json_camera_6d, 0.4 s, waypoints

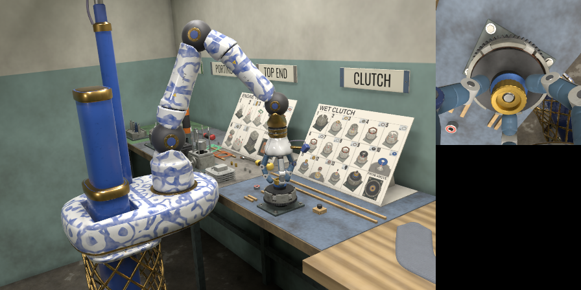R 201 114 1350, 8 96 26, -86 20 -48, 43, tips 0 -30 146, 26 13 146, -25 16 146. Base. Camera 580, -8 -96 -27
{"arm": {"position": [0.201, 0.114, 1.350], "rotation": [0.511, 0.190, -0.838, -0.856, 0.198, -0.477], "gripper": 0.043, "thumb": [0.000, -0.030, 0.146], "index": [0.026, 0.013, 0.146], "middle": [-0.025, 0.016, 0.146]}, "base": [0.000, 0.000, 0.000]}

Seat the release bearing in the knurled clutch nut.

{"arm": {"position": [0.201, 0.111, 1.349], "rotation": [0.506, 0.191, -0.841, -0.859, 0.196, -0.473], "gripper": 0.048, "thumb": [0.000, -0.031, 0.146], "index": [0.028, 0.016, 0.146], "middle": [-0.028, 0.016, 0.146]}, "base": [0.000, 0.000, 0.000]}
